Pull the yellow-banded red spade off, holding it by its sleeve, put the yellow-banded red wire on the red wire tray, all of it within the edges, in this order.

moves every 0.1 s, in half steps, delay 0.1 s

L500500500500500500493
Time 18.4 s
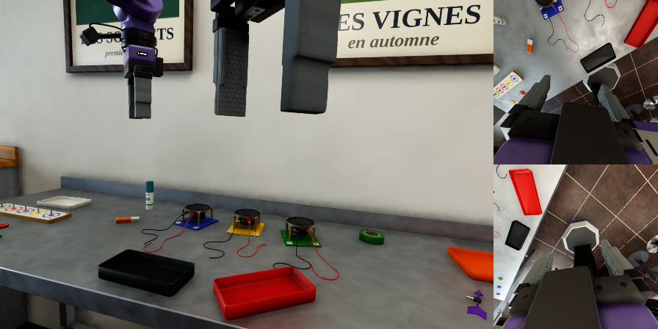C508 R502497304500600500549500413094e498439220 L443497395500600500549500413094e416427317

L513508506502494500500
L535524512504484497484
L559542521506472497500
L579556530507464495490
L588562536509458494500
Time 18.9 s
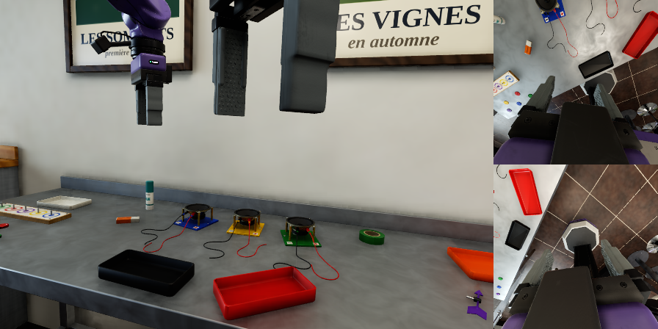C508 R502497304500600500549500413094e498439220 L449502397501600502557501418068e419428318

L595564537511456494491
L592566535511456494500
L594566535511456494490e575550522
L592566535511456494500
L594566535511456494491
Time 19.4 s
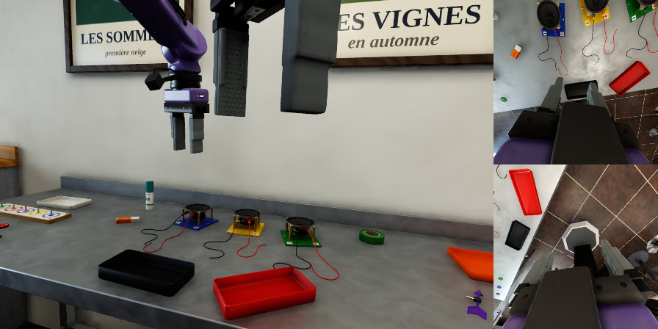C508 R502497304500600500549500413094e498439220 L466514404503600509578503438049e434436325

L594566535511456494500
L592566535511456494490
L593566537511456492500
L589568538511456492492
L581572540511456492500
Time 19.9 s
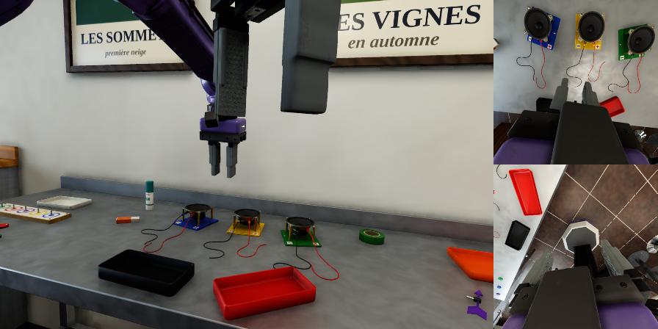C508 R502497304500600500549500413094e498440220 L488529412502598518595503470022e448449331

L571576540511458494494
L558574538511462494500
L545566534509466494500
L532548527507476495500
hold
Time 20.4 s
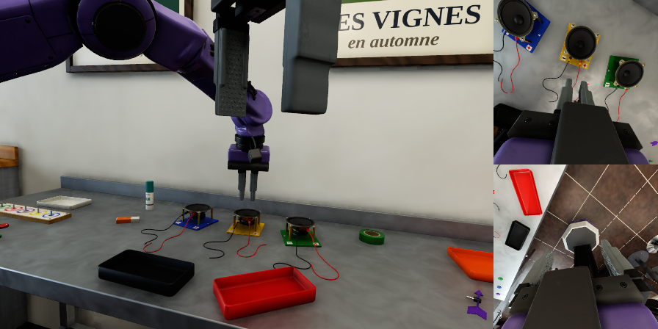C508 R502498304500600500549500413094e498440220 L501543419500597524600501496016e456466339

L505508507
hold
hold
L500504500
L501524508e507522505
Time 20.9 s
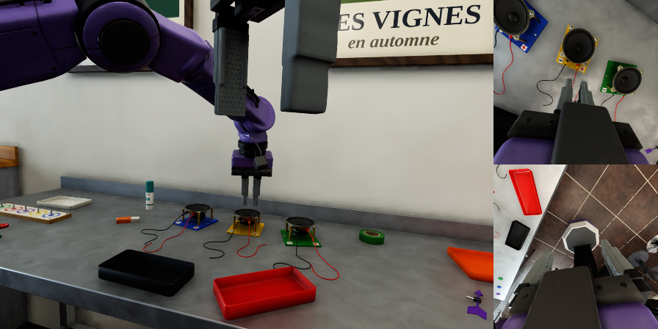C508 R502497304500600500549500413094e498440220 L502547421500597526600500501016e457470341

L501548516e507536515
L502562520
L500562522
L501552516
L501544514
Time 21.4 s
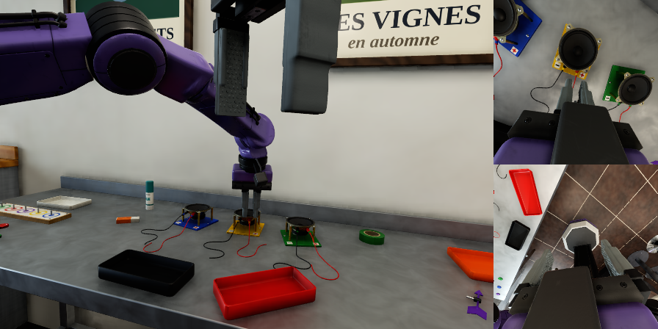C508 R502497304500600500549500413094e498439220 L503556424500597525600500501016e458476344

L500538510
L500536508
L499524506
hold
L500502502
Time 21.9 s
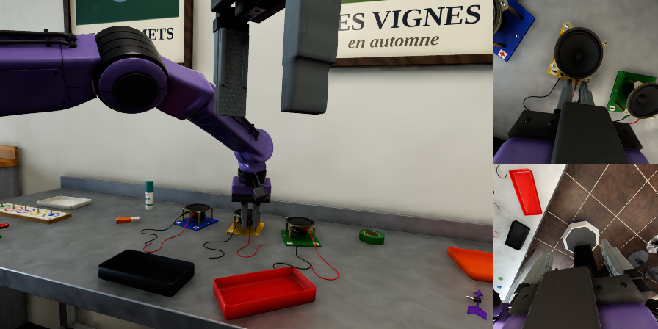C508 R502497304500600500549500413094e498439220 L503564427500597525600500501016e458482347

L500500500500500500484
hold
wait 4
L501500496
L500502490
L501504484
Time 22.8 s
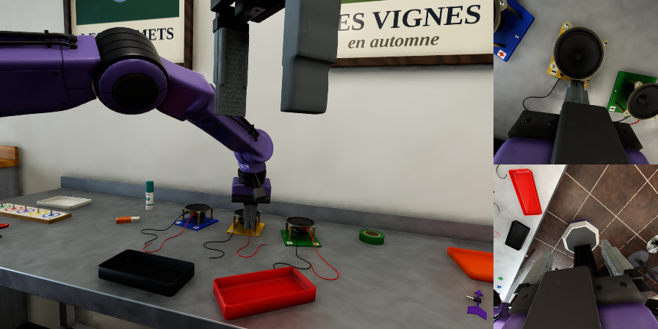C508 R502497304500600500549500413094e498439220 L503565427500597525600500501003e458483348

L499506476
L500506469
L500504467
hold
hold
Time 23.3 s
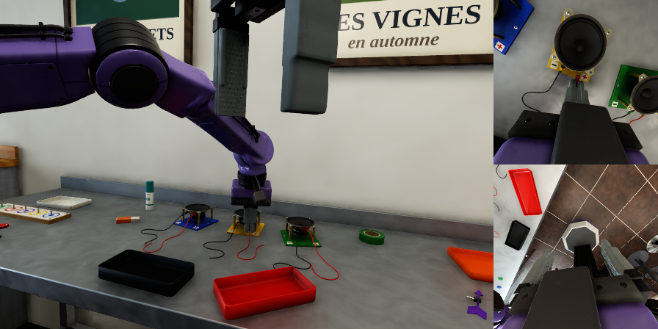C508 R502497304500600500549500413094e498439220 L503565423500597526600500501003e460481344

hold
L500500500
L500498498
L499496496
L499486486
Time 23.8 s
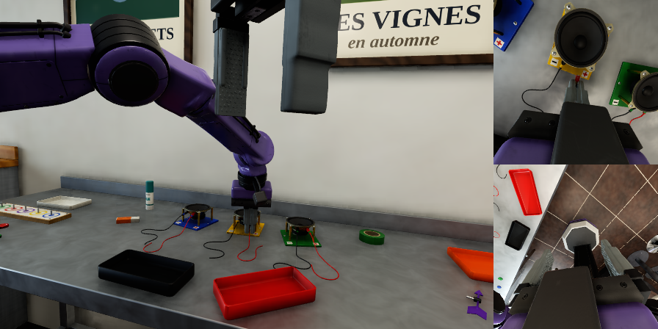C508 R502497304500600500549500413094e498439220 L503565422500597525600500501003e460480343

L501472475
L502448469498504500500
L500426469494508503500
L500402469491514504500e488444478
L500384469488518502500
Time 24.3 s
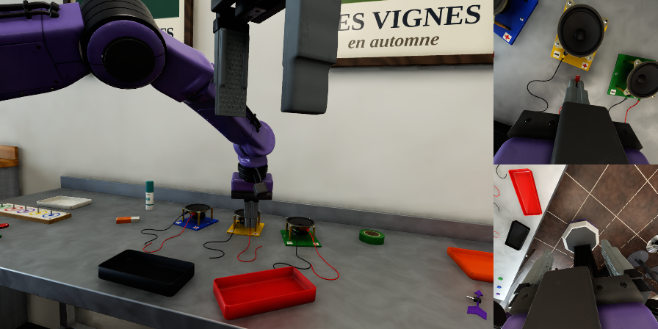C508 R502498304500600500549500413094e498439220 L503560418500597525600499500003e460474339

L503372463488520502500
L506368456486520503500
L508368446487520505500
L511370441486520503500
L514376434486522503500
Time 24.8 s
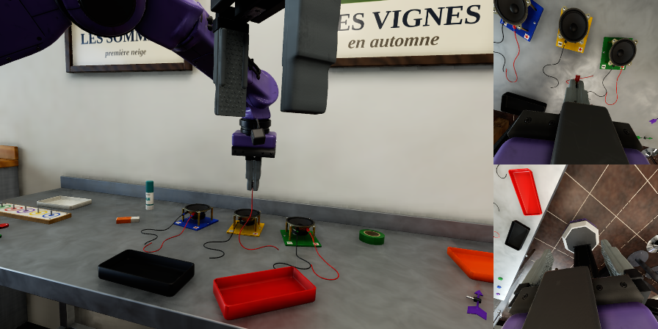C508 R502497304500600500549500413094e498440220 L504532409501599517599501486003e454460334

L514384426484522503500
L519406409485522505500
L523430394485522505500e468456480
L527462387486520503500e468458480
L526484389488518502500e467462486
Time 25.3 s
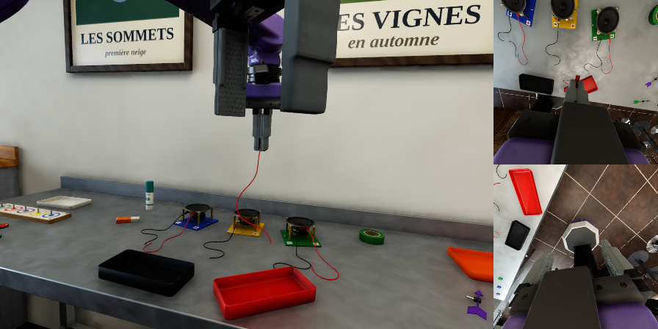C508 R502497304500600500549500413094e498440220 L507510392501600507595501470003e448449328

L523498406490514502500e476474490
L517502428492512501500
L510502457
hold
hold
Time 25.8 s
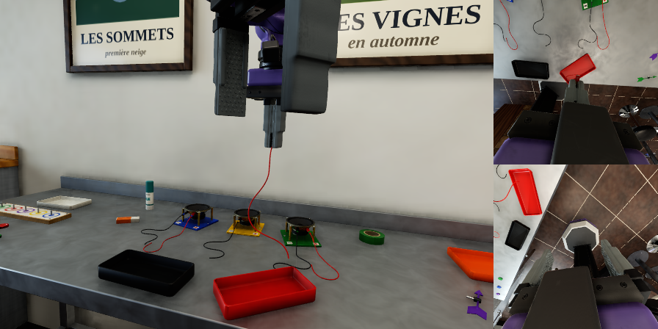C508 R502497304500600500549500413094e498440220 L511508374500600501592500460003e443443326

hold
hold
hold
hold
hold
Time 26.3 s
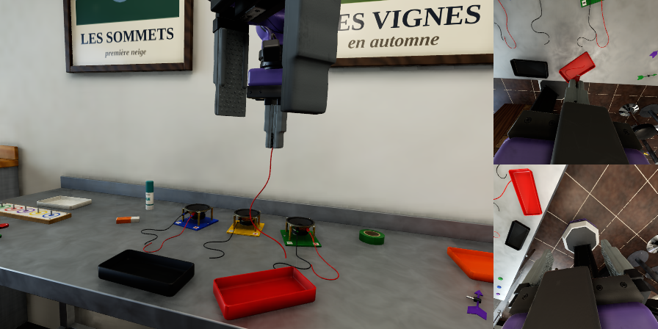C508 R502497304500600500549500413094e498440220 L512508373500600500592500460003e443443325

hold
hold
hold
hold
hold
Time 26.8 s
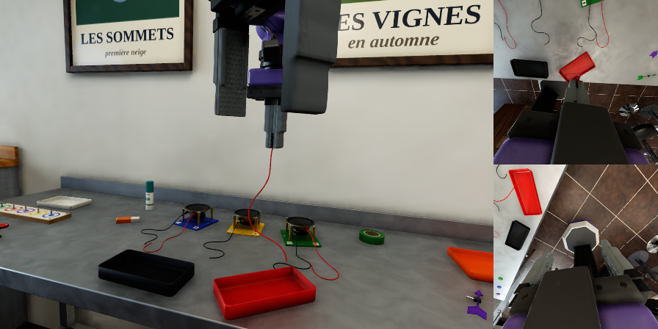C508 R502497304500600500549500413094e498440220 L512508373500600500592500460003e443443325

hold
hold
hold
hold
hold
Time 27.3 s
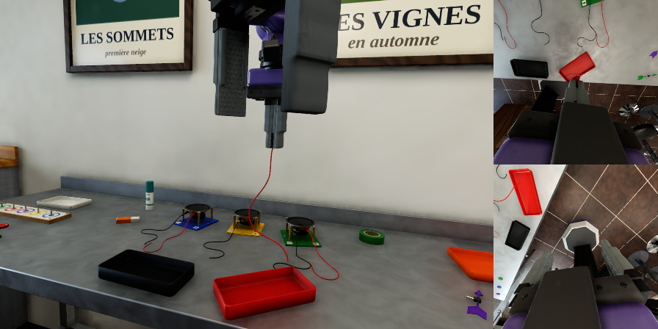C508 R502497304500600500549500413094e498440220 L512508373500600500592500460003e443443325

hold
hold
hold
L500504498
L502524487e497498505
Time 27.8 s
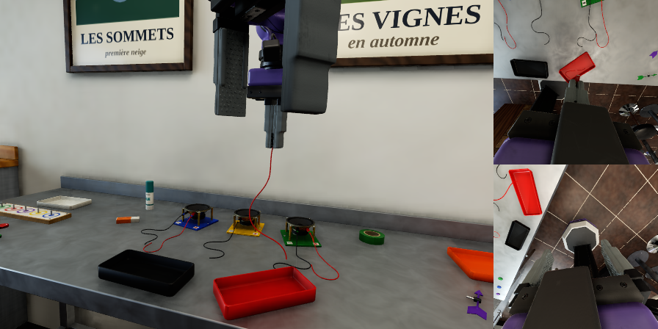C508 R502497304500600500549500413094e498440220 L512508373500600500592500460003e443443325

L504548477e498498502
L503576475e505504503
L504594481e510510510
L506604480500502500500
L510606478500504500500
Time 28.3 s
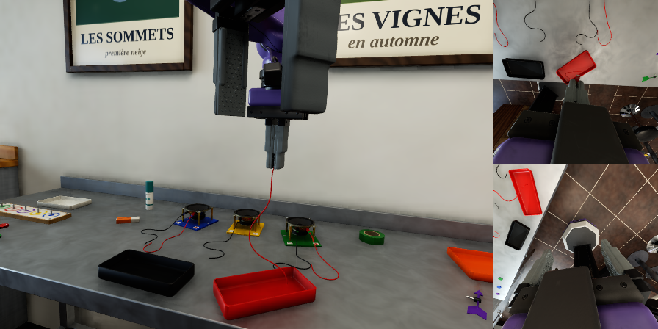C508 R502497304500600500549500413094e498440220 L512519370500600500592500460003e444444326

L511606473e524526508
L513604473500506500500e523530516
L514602479500516498500
L516602487500530498500
L519600494500538498500
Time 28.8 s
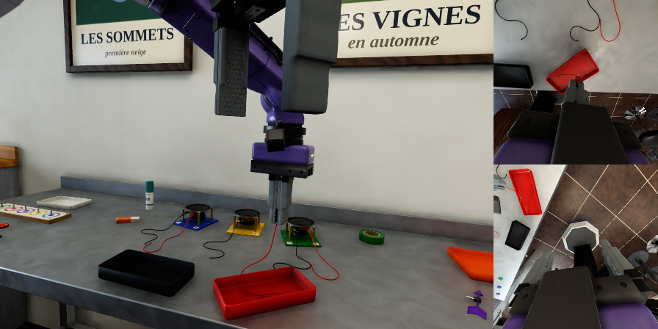C508 R502497304500600500549500413094e498440220 L515542365499600500590501456003e449450329

L520598498500542500500
L518588501500538500500
L515578501500534500500
L509564502502526498500
L504554501502520498500
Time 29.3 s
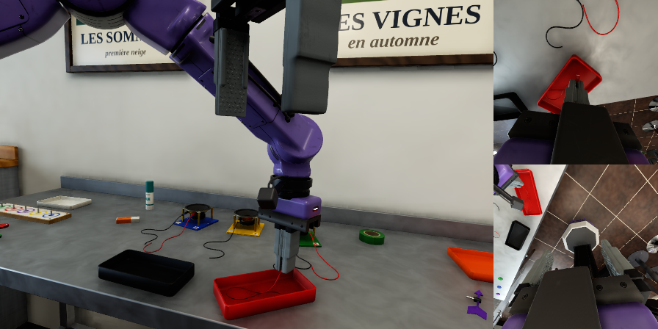C508 R502498304500600500549500413094e498440220 L519562364499600500574500433003e455461334

L502534502
hold
hold
hold
L500500500500500500512
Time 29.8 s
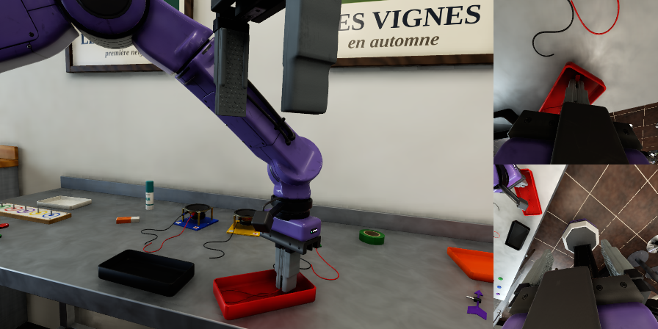C508 R502497304500600500549500413094e498440220 L519569364500600500568500427003e457465336

hold
L500500500
hold
L500494498
L500476498
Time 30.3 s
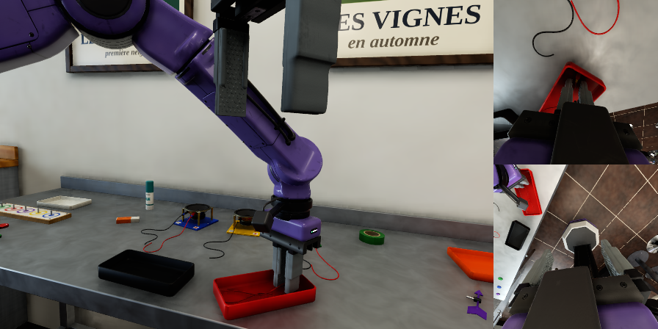C508 R502497304500600500549500413094e498440220 L519569364500600500568500427015e457465336

L500454498500500500523
L500428500
L498408500498500500540
L500390500498500500534
L500382500500500500528
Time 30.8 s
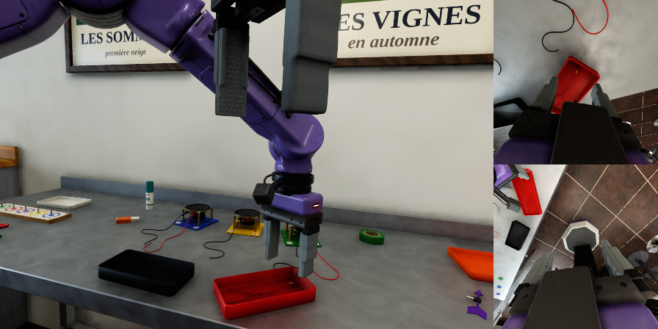C508 R502497304500600500549500413094e498440220 L519559364500600500568500427066e454459334

L500390500
L500406500500500502500
L500442500
L500472500
hold
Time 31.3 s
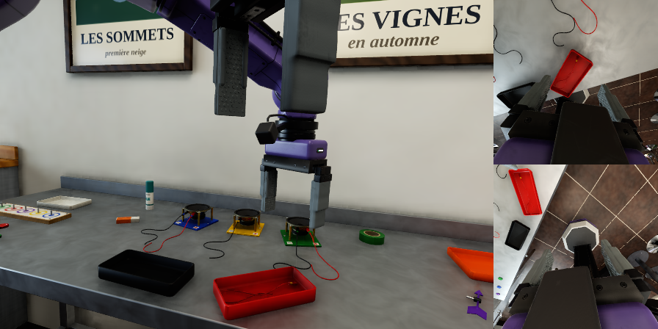C508 R502497304500600500549500413094e498440220 L519537364500600500568500427094e448450333

hold
hold
hold
hold
hold
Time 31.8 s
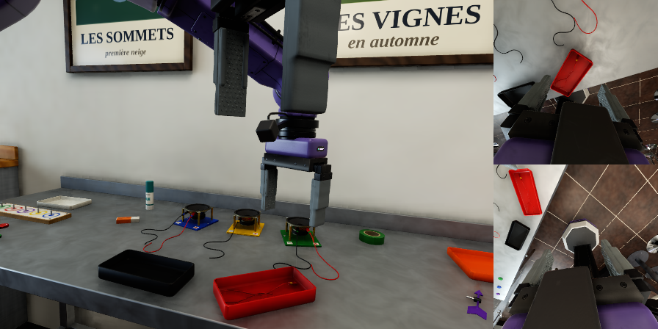C508 R502497304500600500549500413094e498440220 L519536364500600500568500427094e448450333

hold
hold
hold
hold
hold
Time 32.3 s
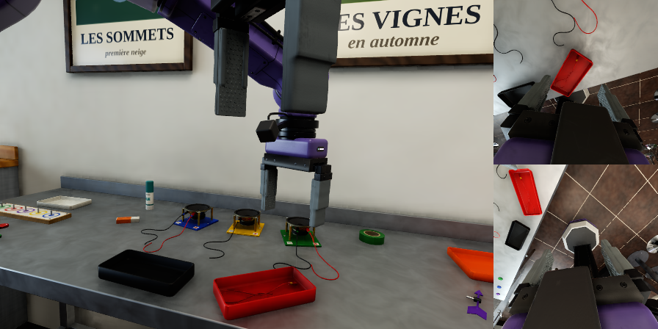C508 R502497304500600500549500413094e498440220 L519536364500600500568500427094e448450333

done
